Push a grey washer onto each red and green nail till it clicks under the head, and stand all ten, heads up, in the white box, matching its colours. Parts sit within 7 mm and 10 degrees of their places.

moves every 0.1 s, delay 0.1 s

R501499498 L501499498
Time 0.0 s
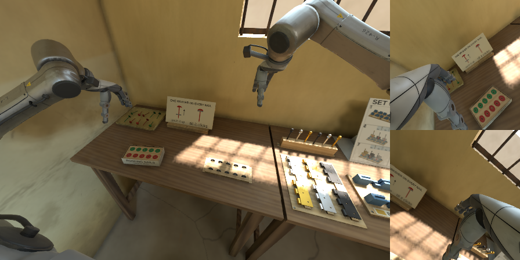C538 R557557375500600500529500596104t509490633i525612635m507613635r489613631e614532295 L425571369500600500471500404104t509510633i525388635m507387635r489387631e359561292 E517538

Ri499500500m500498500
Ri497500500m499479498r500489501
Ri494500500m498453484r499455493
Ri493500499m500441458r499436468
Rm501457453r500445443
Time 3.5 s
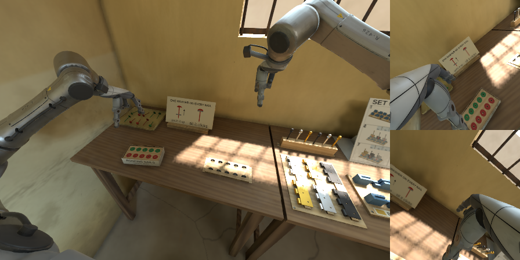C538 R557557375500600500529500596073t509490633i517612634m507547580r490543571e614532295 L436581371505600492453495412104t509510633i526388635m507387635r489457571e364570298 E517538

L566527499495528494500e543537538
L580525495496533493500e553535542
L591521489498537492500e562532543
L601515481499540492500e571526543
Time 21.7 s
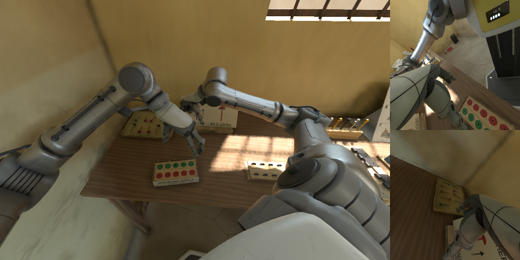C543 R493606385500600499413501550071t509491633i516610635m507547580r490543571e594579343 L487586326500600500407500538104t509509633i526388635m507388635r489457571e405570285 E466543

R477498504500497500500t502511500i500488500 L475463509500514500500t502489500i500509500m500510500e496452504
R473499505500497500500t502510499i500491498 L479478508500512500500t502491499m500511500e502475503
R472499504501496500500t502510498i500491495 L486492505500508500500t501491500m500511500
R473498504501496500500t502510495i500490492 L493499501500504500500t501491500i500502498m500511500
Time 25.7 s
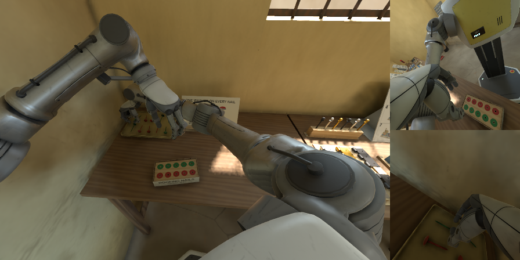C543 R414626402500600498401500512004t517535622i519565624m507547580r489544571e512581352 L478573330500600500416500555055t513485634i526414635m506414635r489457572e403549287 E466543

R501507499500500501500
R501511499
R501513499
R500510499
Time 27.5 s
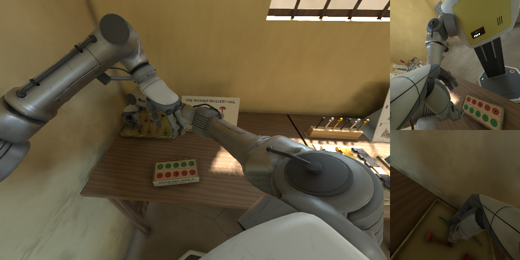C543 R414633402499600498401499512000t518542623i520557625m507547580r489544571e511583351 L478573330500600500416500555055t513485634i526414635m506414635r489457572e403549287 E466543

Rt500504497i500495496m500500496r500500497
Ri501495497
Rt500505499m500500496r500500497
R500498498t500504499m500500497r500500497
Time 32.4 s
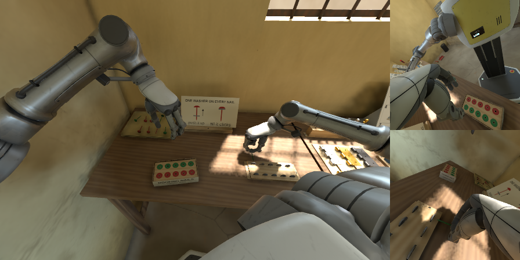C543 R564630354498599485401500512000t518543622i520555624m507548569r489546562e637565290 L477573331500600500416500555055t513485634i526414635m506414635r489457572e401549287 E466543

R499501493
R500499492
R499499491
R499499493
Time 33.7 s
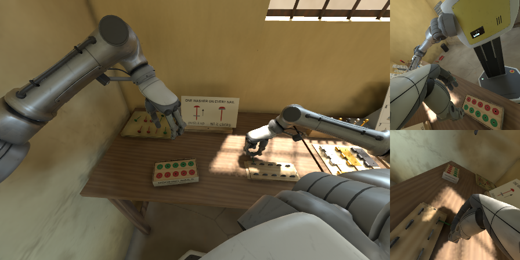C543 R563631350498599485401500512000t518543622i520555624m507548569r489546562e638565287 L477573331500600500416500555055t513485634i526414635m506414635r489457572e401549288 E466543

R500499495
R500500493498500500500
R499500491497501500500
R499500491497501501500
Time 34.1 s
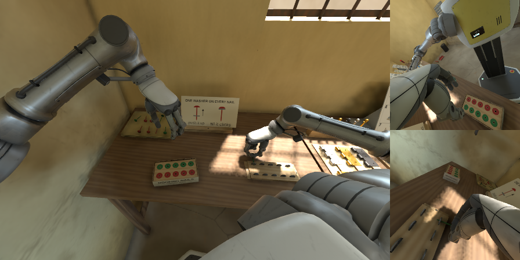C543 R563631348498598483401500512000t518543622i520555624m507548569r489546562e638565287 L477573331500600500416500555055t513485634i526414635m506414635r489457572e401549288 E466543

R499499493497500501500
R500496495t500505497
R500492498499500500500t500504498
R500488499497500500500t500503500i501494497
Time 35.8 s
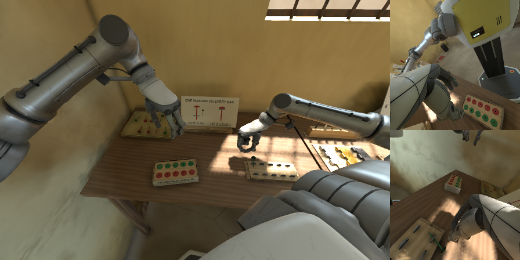C543 R552622350500596474400499498000t519544622i520556624m507548573r489545565e635560299 L477573331500600500416500555055t513485634i526414635m506414635r489457572e401549288 E466543

R444492510504480503500
R443493508504479503500i500497498
R440494507504478503500
R438495506504477503500
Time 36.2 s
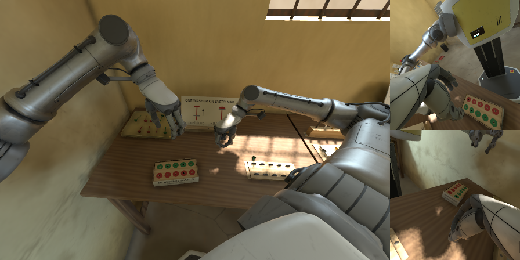C543 R531620354504597478404498471000t519544622i520556624m507548573r489545565e621563323 L477573330500600500416500555055t513485634i526414635m506414635r489457572e402549287 E466543

R437497504504477503500
R437499502504477503500t500501499
R438500501504478503500
R438501501504478503500i501498498
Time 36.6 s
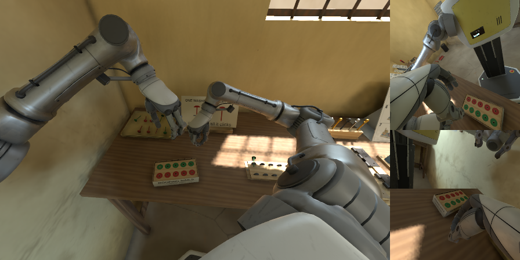C543 R502620357507599486422497437000t519543622i519556624m507548573r489545565e596579341 L477573330500600500416500555055t513485634i526414635m506414635r489457572e402549287 E466543

R439502500504478503500
R439504499505477502500
R440506499505477502500
R440507500504478503500
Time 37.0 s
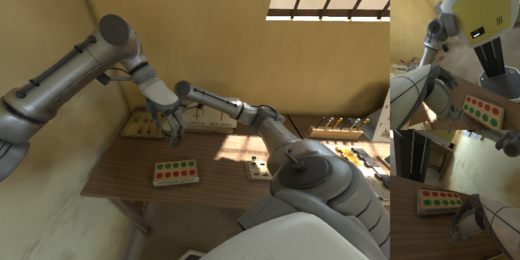C543 R476622358508599494448499415000t519543621i520556623m507548573r489545565e566586353 L477573330500600500416500555055t513485634i526414635m506414635r489457572e402549287 E466543

R443508500504479503500
R455509499504483502500e444495502
R470511499503489502500e464489503
R485511499502495501500e482492502
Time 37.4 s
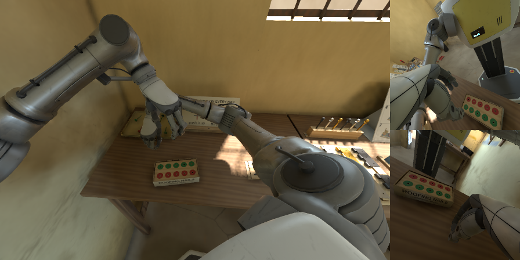C543 R455626358506600500474501404000t519543621i520556623m507548573r489545565e538586356 L477573330500600500416500555055t513485634i526414635m506414635r489457572e403549287 E466543

R496509499501498501500
R500505499
Ri500497499
hold
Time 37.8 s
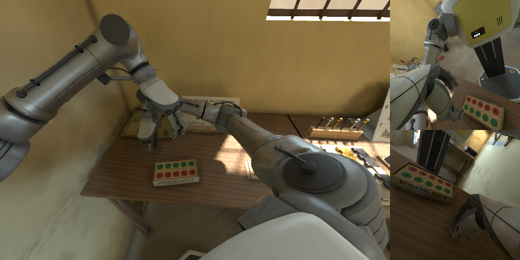C543 R452629358505600501477502403000t519543621i520556623m507548573r489545565e533584356 L477573330500600500416500555055t513485634i526414635m506414635r489457572e403549287 E466543

hold
R506498495499506499500
R513497492498514499500t500499500i500500499m500500502r500500501
R522495489497522499500t499495501i499506500m500499504r500499504
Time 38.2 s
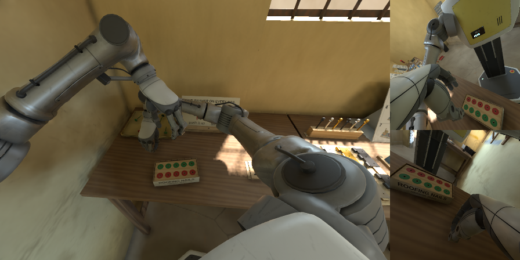C543 R454629357506600500471501404000t519543621i520556624m507548573r489545565e535584356 L478573330500600500416501555055t513485634i526414635m506414635r489457572e403549287 E466543

R530493486496527499500t499492501i499510500m499499506r500499505
R534491486495529498500t499492501i499510500m499500505r500499505
R536490488495529498500
R539489491495530498500t500498500
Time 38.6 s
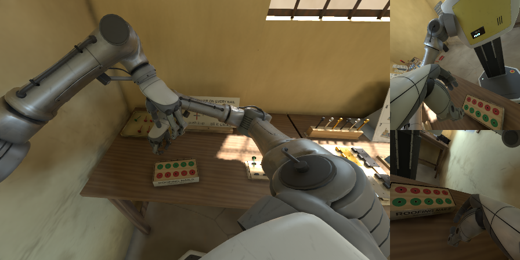C543 R466626352507599492437498423004t517536622i519566624m506547579r489544571e555587354 L477573330500600500416500555055t513485634i526414635m506414635r489457572e402549287 E466543

R543490493495530498500m500500501
R548490495494529498500
R552491496495528498500
R556493497495527498500
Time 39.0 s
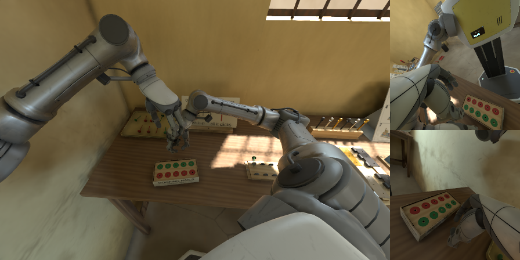C543 R483623350504599483412496452006t517535622i519568624m506547580r489543571e584584347 L477573330500600500416501555055t513485634i526414635m506414635r489457572e402549287 E466543

R559495498495526498500
R562497498496524498500t500501500
R562499498497521499500
R556500498497517499500e540441463
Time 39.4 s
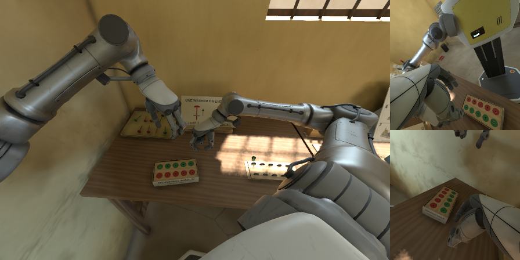C543 R510620349498597476400496493006t517535622i519568624m506547580r489543571e612569331 L477573330500600500416501555055t513485634i526414635m506414635r489457572e402549287 E466543

R549501498497513498500e526443471 Le502501501
R545503498498511498500e521469470 Le502500501
R547505497498510498500e526507459
R553506496498511499500e527523451
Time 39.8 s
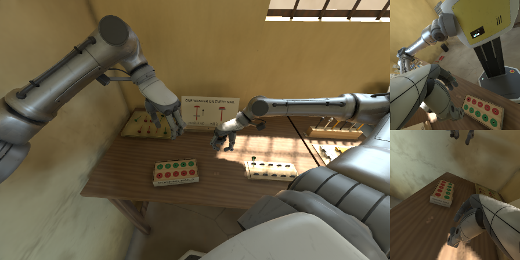C543 R528621349494596474401497511006t517535622i519568624m506547580r489543571e627547316 L477573331500600500416501555055t513485634i526414635m506414635r489457572e402549287 E466543

R560508495498511499500
R564511493498511498500
R558511493498509498500
R546511494498506498500
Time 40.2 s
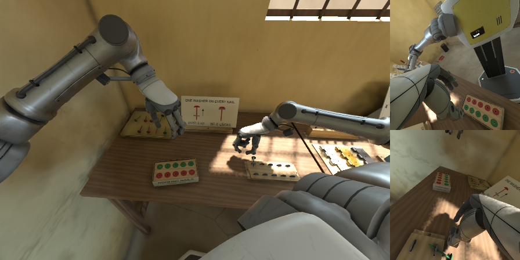C543 R555625347490596473404498529005t517536622i519568624m506547580r489543571e637556293 L477573331500600500416500555055t513485634i526414635m506414635r489457572e401549288 E466543

R527507496499503498500
R511504498
hold
R500500498
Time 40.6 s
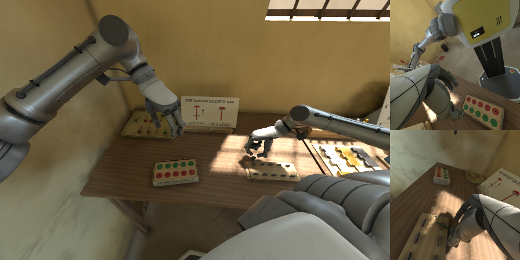C543 R565627347490596473406500533005t517536622i519568624m506547580r489543571e640559283 L477573331500600500416500555055t513485634i526414635m506414635r489457572e401549288 E466543

hold
R499502498499498497500
R498505499498496494500
R498509500498495492500e495486523
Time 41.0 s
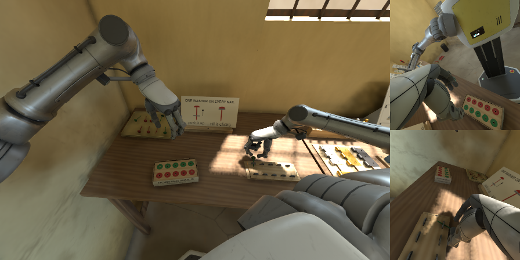C543 R565628346493596471405503531005t517536622i519568624m506547580r489543571e640559284 L477573331500600500416500555055t513485634i526414635m506414635r489457572e401549288 E466543

R498512500498496493500e493488524
R498511499499497495500e495492517
R499507499
R500503498
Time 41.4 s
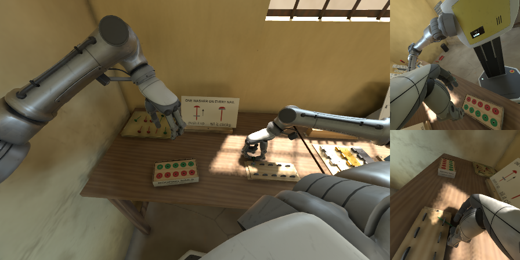C543 R565633346504595469404512526005t517536622i519568624m506547580r489543571e638554292 L477573331500600500416500555055t513485634i526414635m506414635r489457572e402549287 E466543

R500500499500500500500
hold
hold
Ri499501500
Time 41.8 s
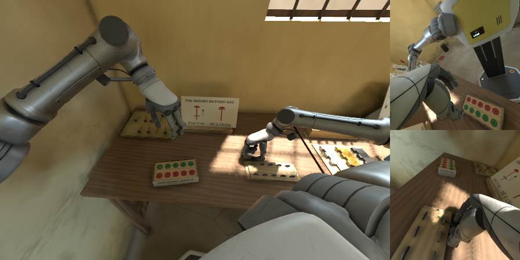C543 R565634347504595468404512526005t517536622i519568624m506547580r489543571e638554293 L477573331500600500416500555055t513485634i526414635m506414635r489457572e401549287 E466543

Rt501504500i500498500
R500499498i500497500
Rt501505500
Rt501505500i500497500
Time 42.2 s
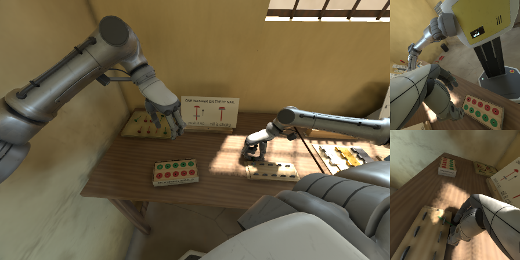C543 R565634347504595468404512526002t518539622i519566624m506547580r489543571e638554293 L477573331500600500416500555055t513485634i526414635m506414635r489457572e401549288 E466543

Rt501505500i500497500
Rt501505500i501497500
Rt501504500i501496500
hold
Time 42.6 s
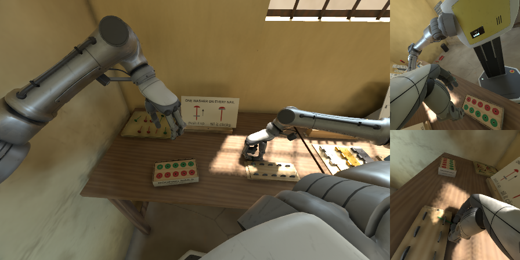C543 R565634346504595468404512526000t519544622i519563624m506547580r489543571e638554293 L477573331500600500416500555055t513485634i526414635m506414635r489457572e401549287 E466543

R499498499500499500500i500496500
R499498499500498500500i499499499
R499497499500496500500t501504498i500497497m500500498r500500498
R499497498500495500500t501505498i500496497m500500496r500500497
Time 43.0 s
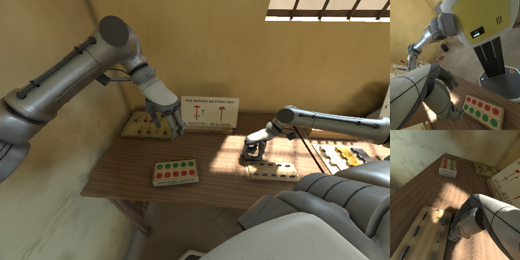C543 R564634347504595468404512524000t519545622i519561624m507547580r489543571e637554294 L477573331500600500416500555055t513485634i526414635m506414635r489457572e401549287 E466543

R499497498500496500500r500500497
R498497499500497500500t500504499m500500497r500500497
R499495499500497500500t500504499m500500497r500500497
R499493499t500504498m500500497r500500497
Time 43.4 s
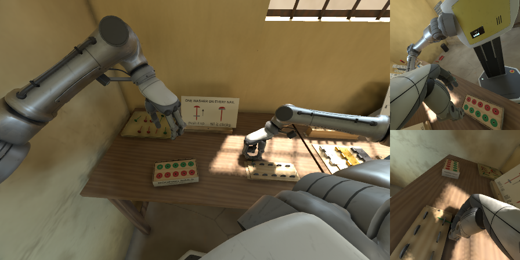C543 R564633347506595469402512518000t519547622i519560623m507547576r489544567e637554295 L477573331500600500416500555055t513485634i526414635m506414635r489457572e401549287 E466543

R500490498t500504498m500500497r500500497
R500488498t500504498m500500497r500501497
R500488499
R500490499t500504498m500501497r500501498
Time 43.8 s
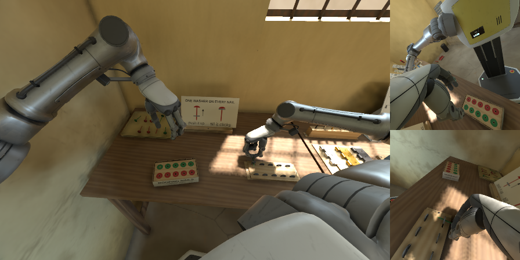C543 R564629347506595469402512517000t519547622i519560623m507547573r489544564e637553295 L477573331500600500416500555055t513485634i526414635m506414635r489457572e401549287 E466543

R500493499
hold
hold
R490497500500497500500
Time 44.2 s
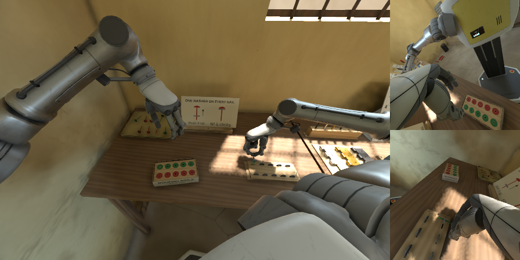C543 R564627347506595469402512517000t519547622i519560623m507548570r489545562e637553294 L477573331500600500416500555055t513485634i526414635m506414635r489457572e401549287 E466543

R478494502500493501500
R461492505500488501500e481485543
R450492506500484502500e470473557
R453493506500485502500e469476552
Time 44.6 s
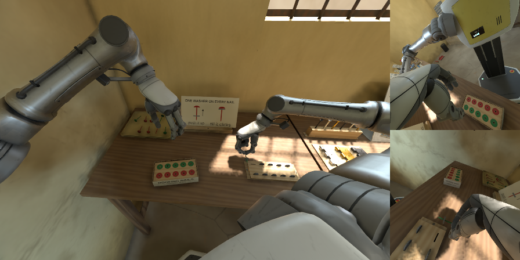C543 R552625348510595469401511504000t519547622i519560623m507548570r489545562e633549304 L477573331500600500416500555055t513485634i526414635m506414635r489457572e401549288 E466543

R462494505500488502500t499504498i500497500r500501500e475500539
R466496503500489502500t499504498
R461497503500487502500t499504498
R450498505500483502500t500505498
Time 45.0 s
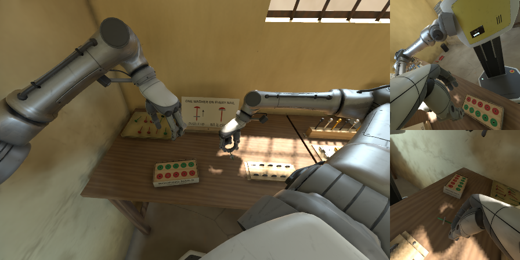C543 R536624351514595471402510485000t519547622i519560623m507548570r489546562e623548322 L477574330500600500416500555055t513485634i526414635m506414635r489457572e402550287 E466543

R440498507500481503500t500505497
R437499507499480503500t499505497
R438500506500480502500t499505497
R439501505500480502500t499505497
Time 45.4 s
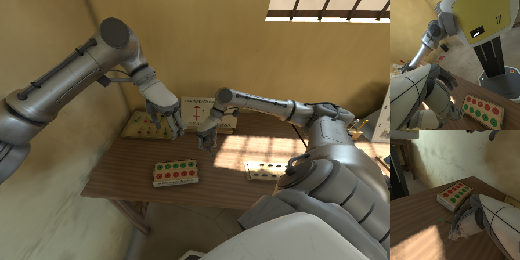C543 R512624354519595474410506458000t519547622i519560623m507548570r489546562e604572337 L477574330500600500416500555055t513485634i526414635m506414635r489457572e402550287 E466543

R440502504500480503500t499505497
R440504503500480503500t499505497
R440506503500480503500t499505497
R440506502500480502500t499505498
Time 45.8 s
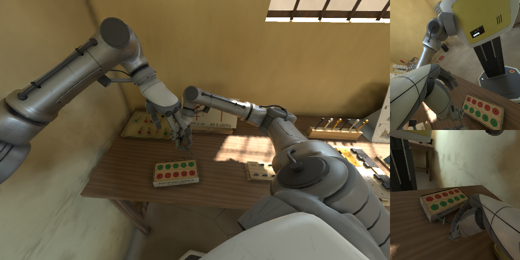C543 R487626356523595479426503433000t519547622i519560623m507548570r489546562e574584351 L477574330500600500416500555055t513485634i526414635m506414635r489457572e402550287 E466543

R441506502500480502500t499505498
R443506501501481503500t499505497
R453508500501484503500t499506497
R467510499501489502500t499506497
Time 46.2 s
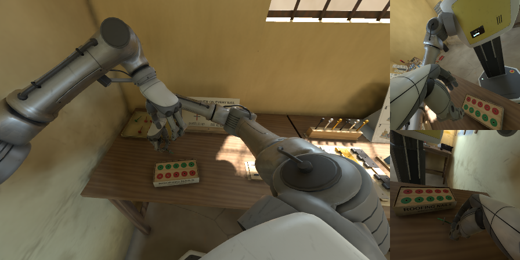C543 R462630358525596485449500414000t519547622i519560623m507548570r489546562e543587355 L477574330500600500416500555055t513485634i526414635m506414635r489457572e402550287 E466543

R482510499500494501500t499506497e474495501
R494509499t499506497e490493503
R499505500t499506497e497496502
R500502499t499506497e499499500
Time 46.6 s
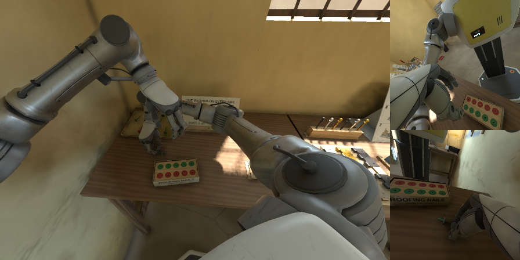C543 R456633358526596487456499410000t519547622i519560623m507548570r489546562e530584355 L478573330500600500416500555055t513485634i526414635m506414635r489457572e403549287 E466543

Rt499506497
Rt499506497
Rt499506497
Rt499506497
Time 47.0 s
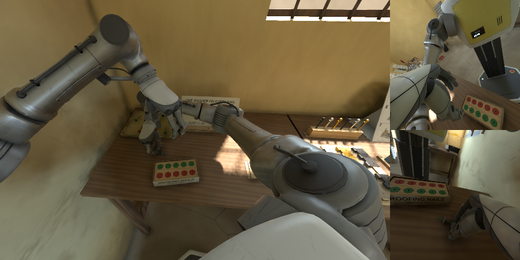C543 R455633358525596487456499410000t519547622i519559623m507548570r489546562e530584356 L477573330500600500416500555055t513485634i526414635m506414635r489457572e403549287 E466543

Rt499506497
Rt499506497
Rt499505498
Rt500502499i500499500
Rt500499500i500501500
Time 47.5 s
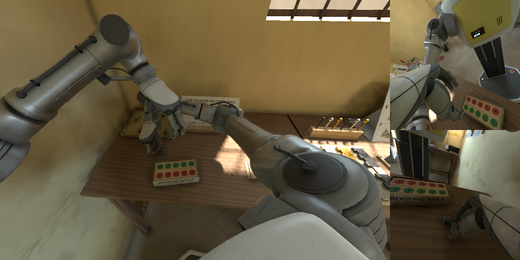C543 R455633358525596487456499410000t519547622i519559623m507548570r489546562e530584356 L477573330500600500416500555055t513485634i526414635m506414635r489457572e402549287 E466543

hold
Rt500499500i500502500
Rt500498500
Rt499497500i499503500
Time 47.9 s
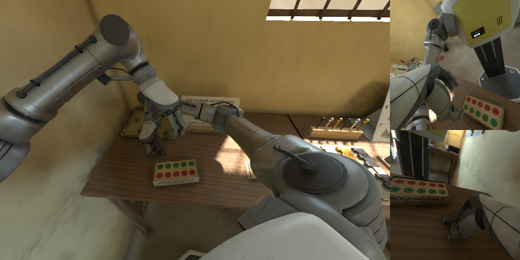C543 R455633358525596487455499410000t519546622i519560623m507548570r489546562e530584356 L477573330500600500416500555055t513485634i526414635m506414635r489457572e403549287 E466543

Rt499491500i499506500m500499503r500499502
Rt498491500m500499506r500499505
Rm500500507r500498507
R500498499i500500501m500500506r500499506
